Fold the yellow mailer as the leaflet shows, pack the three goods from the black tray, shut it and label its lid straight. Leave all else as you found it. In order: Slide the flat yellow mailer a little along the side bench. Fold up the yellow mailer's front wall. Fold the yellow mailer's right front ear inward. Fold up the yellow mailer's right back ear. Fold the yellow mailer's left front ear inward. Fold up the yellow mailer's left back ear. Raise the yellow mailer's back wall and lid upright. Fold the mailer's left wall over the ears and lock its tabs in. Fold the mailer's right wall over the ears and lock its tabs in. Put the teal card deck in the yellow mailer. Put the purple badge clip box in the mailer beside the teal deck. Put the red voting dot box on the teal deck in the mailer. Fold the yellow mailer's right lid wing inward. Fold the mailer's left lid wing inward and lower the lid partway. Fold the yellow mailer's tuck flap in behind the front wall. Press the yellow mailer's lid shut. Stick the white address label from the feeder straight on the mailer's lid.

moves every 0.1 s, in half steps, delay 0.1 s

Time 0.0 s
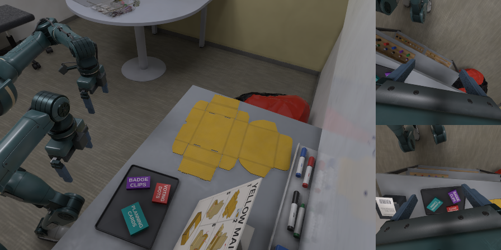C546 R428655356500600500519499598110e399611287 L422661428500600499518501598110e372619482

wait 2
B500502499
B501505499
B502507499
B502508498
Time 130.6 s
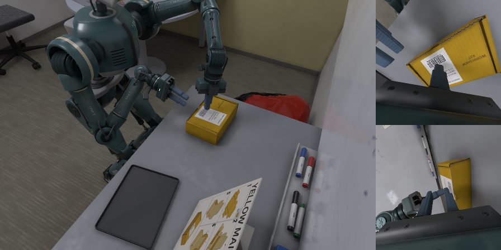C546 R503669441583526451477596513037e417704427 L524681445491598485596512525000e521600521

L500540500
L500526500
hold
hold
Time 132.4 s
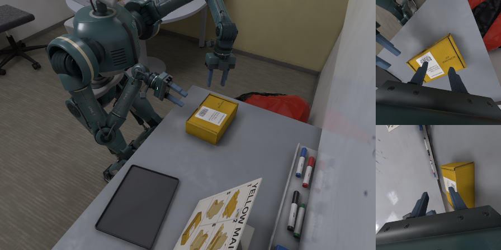C546 R502668441583526451477596513050e417704427 L534661459491598485596512525050e520591537

hold
hold
hold
hold
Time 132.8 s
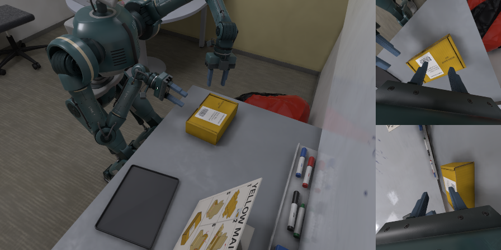C546 R502668441583526451477596513050e417703427 L534661459491599485596512525050e520591537

hold
hold
hold
hold
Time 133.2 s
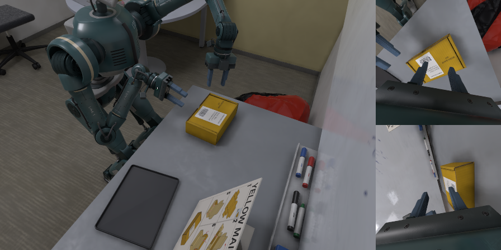C546 R502668441583526451477596513050e417703427 L534661459491599485596512525050e520591537

done
